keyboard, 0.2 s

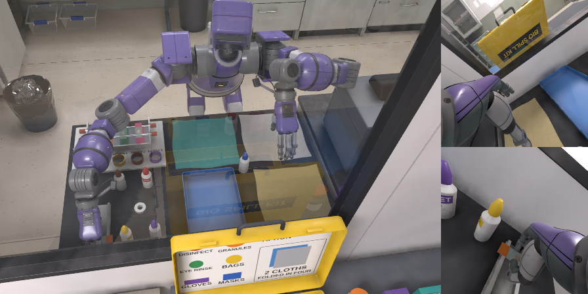R -329 1160 569, 0 100 -1, 16 -1 -99, 10, tips 17 28 106, 18 63 108, 7 44 67, -10 41 60. L 222 907 794, 0 100 0, -16 0 99, 96, tips 15 12 123, 21 -106 124, 4 -106 125, -13 -107 122. Base. Camera 1169, 4 76 64, 100 -5 0

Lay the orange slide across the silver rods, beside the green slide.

R> r2 x3
